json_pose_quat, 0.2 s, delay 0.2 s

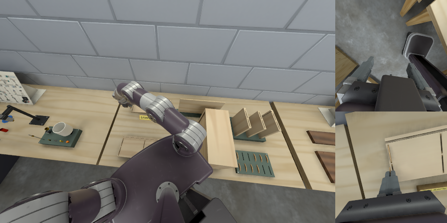R 605 -69 845, 19 -17 -97, -63 -77 1, 2. L 105 464 986, 0 0 -100, 1 -100 0, 94. Base. Head -34 60. Camera -2 -35 1646, 41 -28 -87, -57 -82 0
{"right": {"position": [0.605, -0.069, 0.845], "rotation": [0.048, 0.935, -0.332, 0.116], "gripper": 0.002}, "left": {"position": [0.105, 0.464, 0.986], "rotation": [0.000, -1.000, -0.003, -0.001], "gripper": 0.094}, "base": [0.000, 0.000, 0.000], "head": [-0.601, 1.050]}

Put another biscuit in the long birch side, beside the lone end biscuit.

{"right": {"position": [0.606, -0.068, 0.833], "rotation": [0.045, 0.936, -0.327, 0.120], "gripper": 0.000}, "left": {"position": [0.104, 0.464, 0.986]}}
